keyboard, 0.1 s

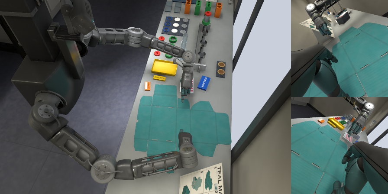R 159 1090 484, 1 99 17, 11 -17 98, 30, tips 16 16 107, 16 78 108, 6 44 74, -10 40 66. L 200 1092 805, -2 99 -16, 11 17 98, 72, tips 15 12 123, 15 -105 124, 6 -44 74, -10 -40 66. Base. Camera 1178, -2 81 58, 100 2 0

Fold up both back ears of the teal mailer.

R> d1 f1 s3 L> x9 thumb 0 -13 1 index 0 6 2
